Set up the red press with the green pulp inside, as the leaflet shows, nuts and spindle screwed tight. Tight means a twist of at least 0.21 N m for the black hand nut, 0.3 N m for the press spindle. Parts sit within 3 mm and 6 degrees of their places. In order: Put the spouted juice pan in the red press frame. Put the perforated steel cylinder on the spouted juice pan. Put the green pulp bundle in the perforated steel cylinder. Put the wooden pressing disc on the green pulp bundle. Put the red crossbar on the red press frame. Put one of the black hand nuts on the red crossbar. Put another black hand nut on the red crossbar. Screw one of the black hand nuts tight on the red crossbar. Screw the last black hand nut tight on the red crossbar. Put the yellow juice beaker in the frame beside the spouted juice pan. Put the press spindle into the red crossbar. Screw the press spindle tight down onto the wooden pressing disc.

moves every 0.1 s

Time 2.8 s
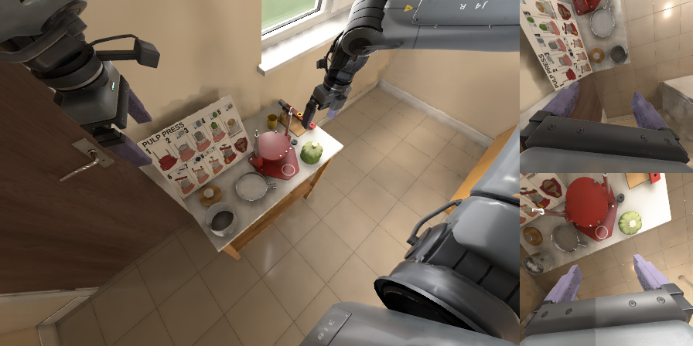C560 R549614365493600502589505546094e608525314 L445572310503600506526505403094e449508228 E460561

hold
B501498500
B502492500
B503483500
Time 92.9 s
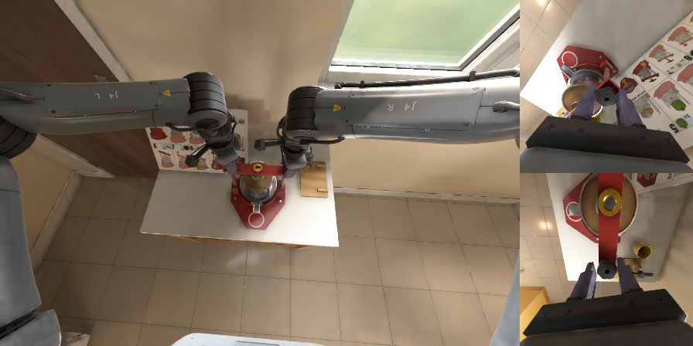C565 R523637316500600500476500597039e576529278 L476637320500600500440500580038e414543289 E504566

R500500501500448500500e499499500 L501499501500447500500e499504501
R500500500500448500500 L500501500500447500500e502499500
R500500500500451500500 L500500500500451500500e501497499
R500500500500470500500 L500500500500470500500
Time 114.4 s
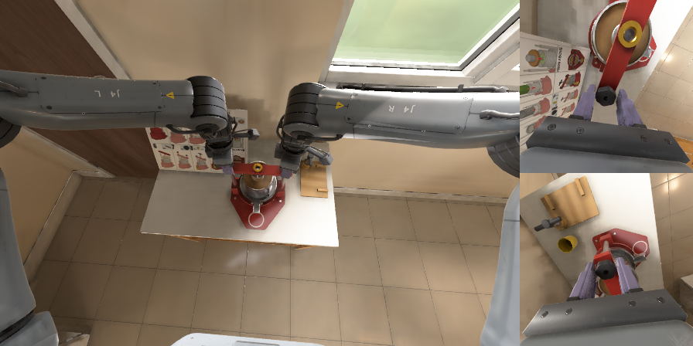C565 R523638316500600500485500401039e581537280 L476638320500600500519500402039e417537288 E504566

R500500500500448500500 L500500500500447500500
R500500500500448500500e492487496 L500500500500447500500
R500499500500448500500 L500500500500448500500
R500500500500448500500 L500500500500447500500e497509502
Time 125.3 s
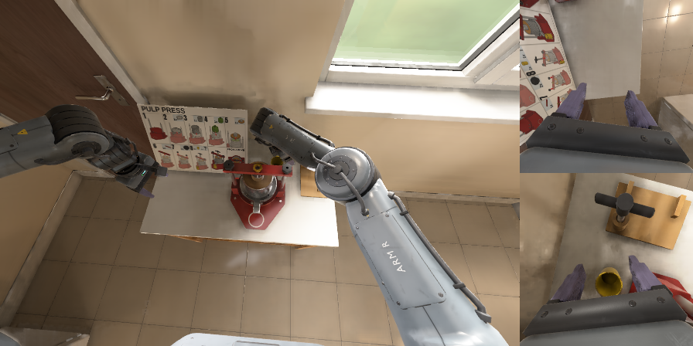C565 R530678351531594514540500408078e542579285 L416645306500600500463500407070e369549257 E504566

R487520498500493500500
R493522499e486524492
R498522500
R501518500
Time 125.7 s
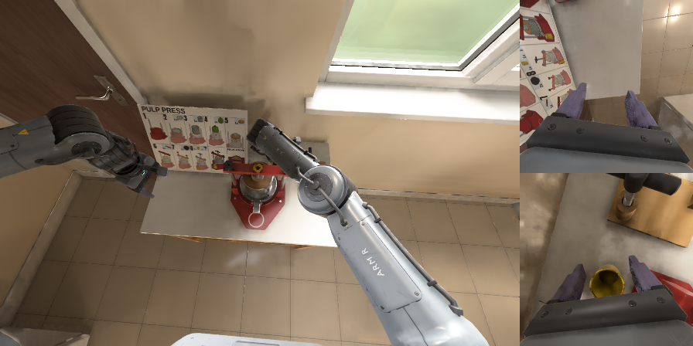C565 R527687351531594515544500410078e536589281 L416646306500600500463500407070e369549257 E504566

R500511500
hold
R500501501
R500500501500500500460
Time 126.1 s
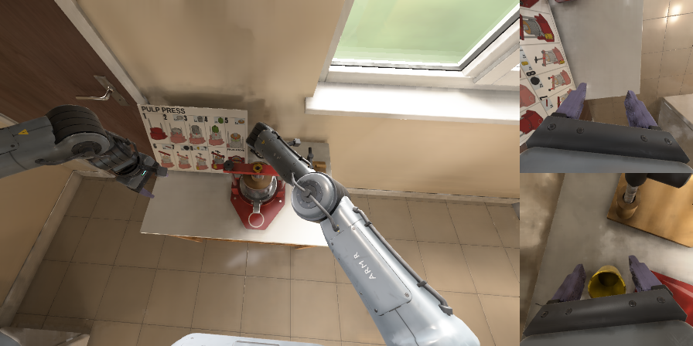C565 R527690351531594515544500410078e533593279 L416646306500600500463500407070e369549257 E504566

R500500500500500500460
R499500500500500500460
R500500500500500500460
R500500499500500500460
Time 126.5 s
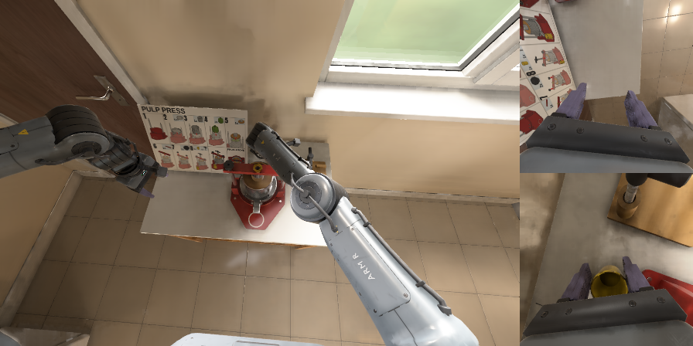C565 R527690351530594515544500410057e532593279 L416646306500600500463500407070e369549257 E504566

R500500500500500500490
R500500500500500500490
R500501500500500500490
R500500500
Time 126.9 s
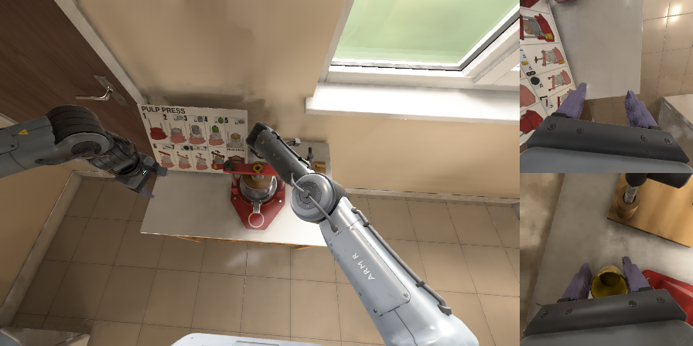C565 R527690351531594515544500410057e532593279 L416646306500600500463500407070e369549257 E504566

hold
hold
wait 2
R501492500
R501481500
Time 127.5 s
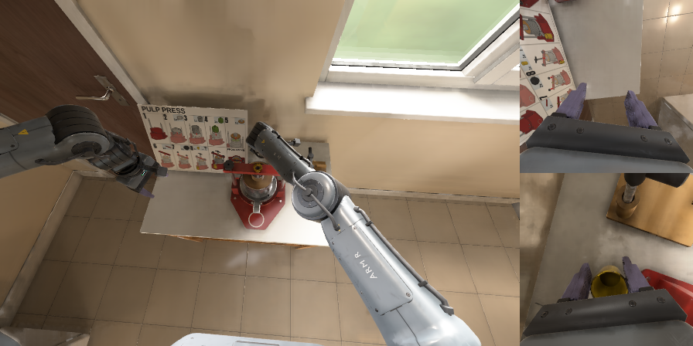C565 R527689350531594515544500410057e534591280 L416646306500600500463500407070e369549258 E504566

R503465500
R503454497
R506448493
R509448489499499500500e533452509
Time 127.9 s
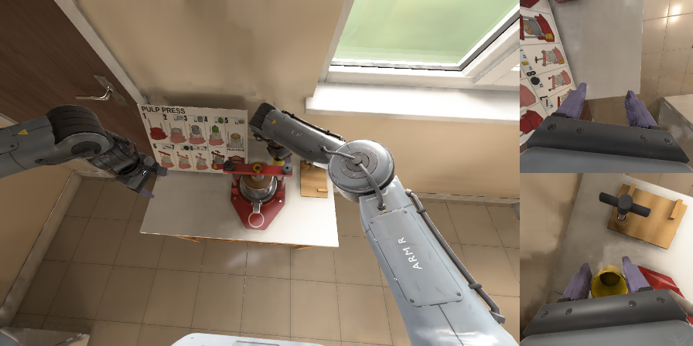C565 R529670349531594516544501410057e549574287 L416646306500600500463500407070e369549257 E504566

R513450484e531446503
R517453478499499499500e531447498
R520459471499498500500e534448493
R522467464499497500500e537454489
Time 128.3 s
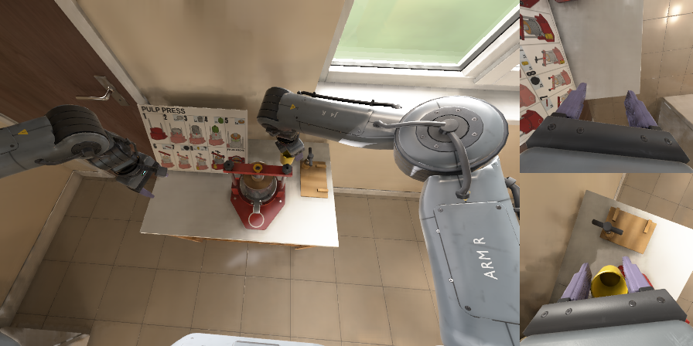C565 R535649340530594517547501412057e564550286 L416646306500600500463500407070e369549257 E504566

R522476457499495500500e535460486
R520485453499493500500e533468485
R516496449499492499500e530482488 L500500500
R510506446498490500500e524492491
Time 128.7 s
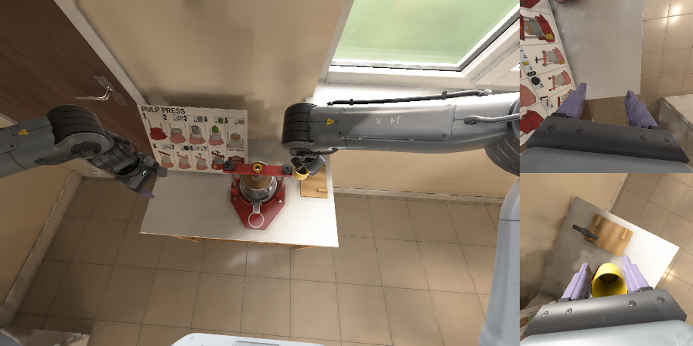C565 R543641323529594520554501416056e579536280 L416646306500600500463500407070e369549257 E504566

R505513448499488500500
R500518450499487500500
R494524452499487500500
R489528455500486500500
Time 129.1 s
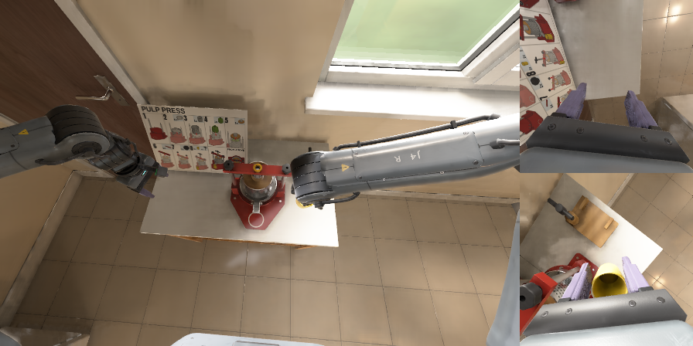C565 R544649297524594525571500429056e584538280 L416646306500600500463500407070e369549258 E504566

R484531458500485500500e477519513
R480532462499484500500e467523513
R476533466499484500500
R473535469500483500500
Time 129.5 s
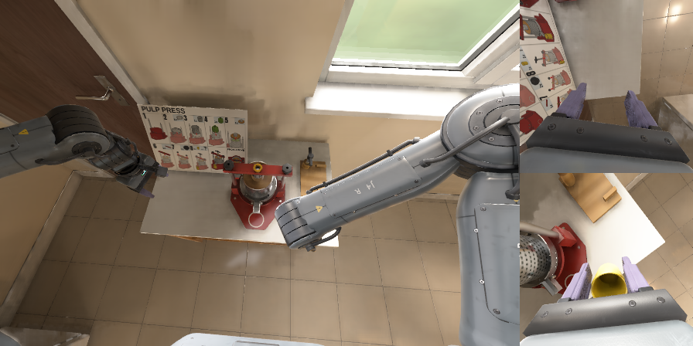C565 R535663280518594529586500449056e570549286 L416645306500600500463500407070e369549258 E504566

R468535474500482500500e462543509
R463535480500482500500e462541504
R460533488500482500500
R458530498500482501500
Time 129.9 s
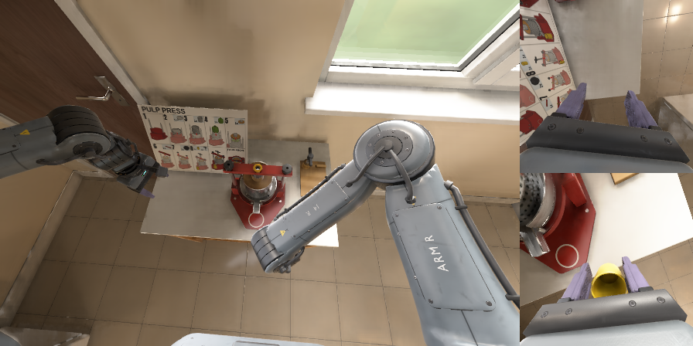C565 R519680271509594533597499475056e552566288 L416646306500600500463500407070e369549258 E504566

R460521512500484501500e493526498
R466513523500488500500e502518500
R474507528500493500500
R479502528e503505500
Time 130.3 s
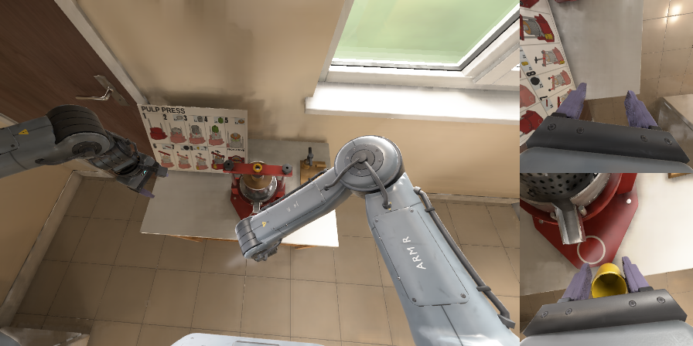C565 R504687279503594534600499493056e549574287 L416646306500600500463500407070e369549258 E504566

R485500523e508510500
R490501518e506509500
R493501512e501503500
R495500507
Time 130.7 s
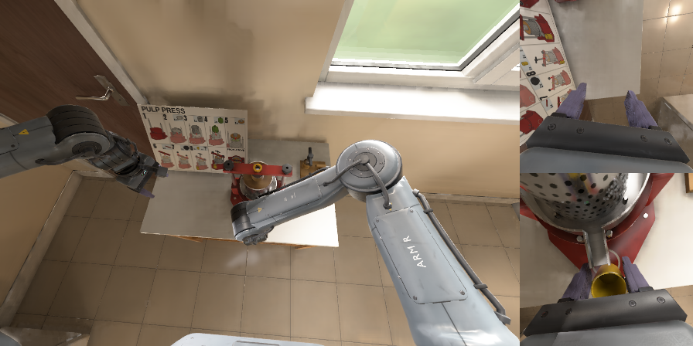C565 R498687287503594534600500493056e551577287 L416646306500600500463500407070e369549258 E504566

R498499504
hold
hold
hold
hold
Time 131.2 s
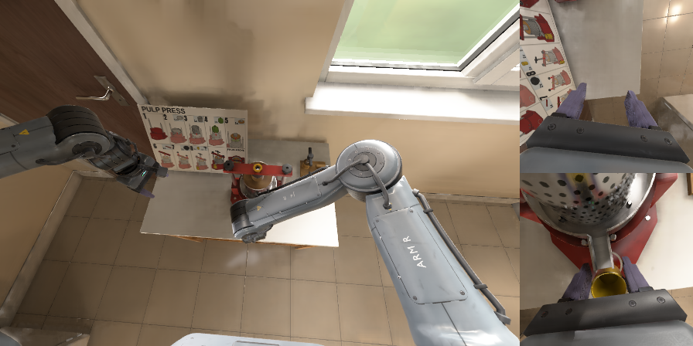C565 R498687288502594534600500493056e551577287 L416646306500600500463500407070e369549258 E504566

R500502502498500499500
R500503505497500498500
R501502509497500498500
R501502511
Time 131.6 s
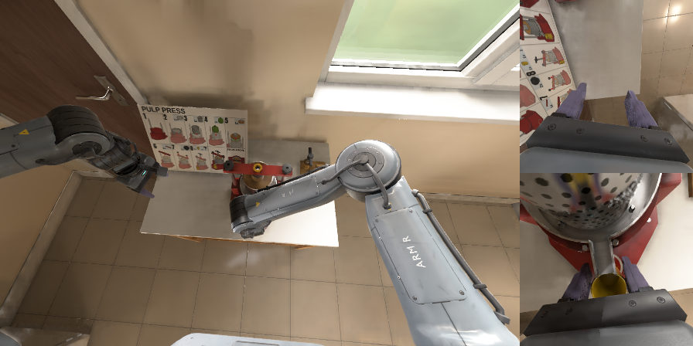C565 R498688291505595531600497493056e551577287 L416646306500600500463500407070e369549258 E504566

R501502510
R501502506
R501502503
R501502501500500499520
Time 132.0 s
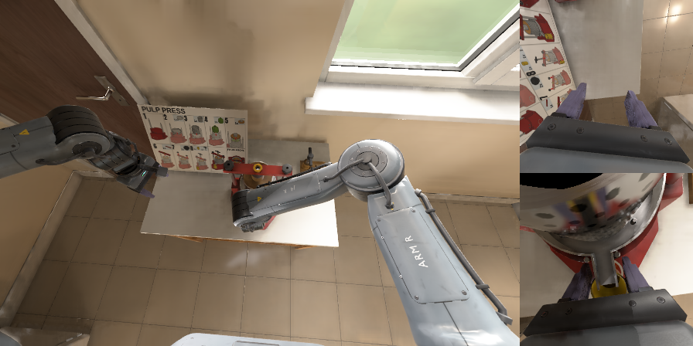C565 R498688293505595530600497493056e552577287 L416646306500600500463500407070e369549258 E504566

hold
hold
hold
hold
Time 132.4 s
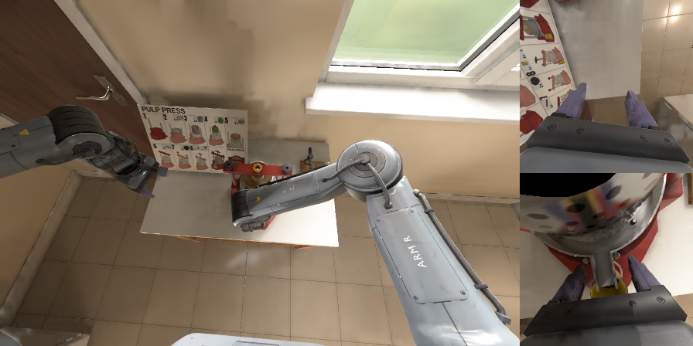C565 R498688294506595530600496493076e551577287 L416646306500600500463500407070e369549258 E504566

R499500500
hold
hold
hold
R500500497501500501500
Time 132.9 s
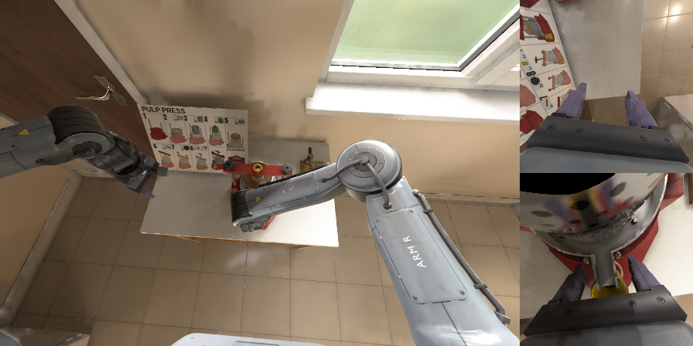C565 R498689294506595530600496493076e551577287 L416646306500600500463500407070e369549258 E504566

R499499492502500501500
R499499487503500502500
R498499484503500502500
R499499487503500501500
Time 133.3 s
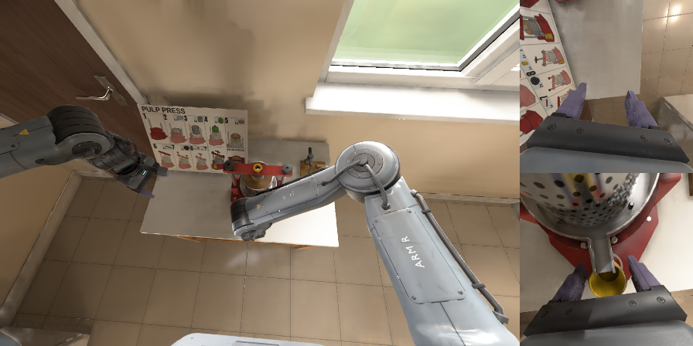C565 R498688288503594534600499493076e551578287 L416646306500600500463500407070e369549258 E504566

R499499491502500501500
R499500495
hold
hold
R500500500500500500460
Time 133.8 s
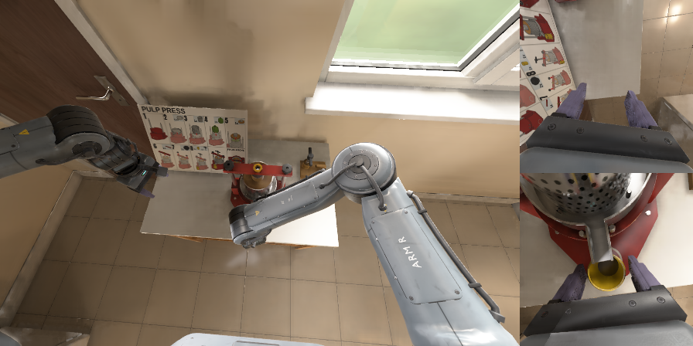C565 R497688286502593536600500493076e550579287 L416646306500600500463500407070e369549258 E504566

R500500500500500500460
R500500500500500500460
R500500500500500500460
R500500500500500500460
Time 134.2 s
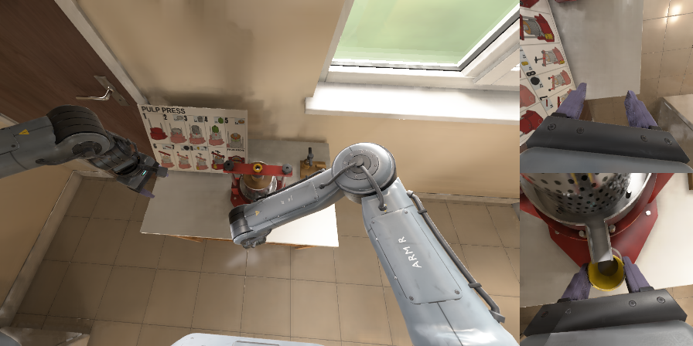C565 R497688286502593536600500493057e550579287 L416646306500600500463500407070e369549258 E504566

R500500500500500500490
R500500500500500500490
R500499500500500500490
R500498502
R501499505
R501500507
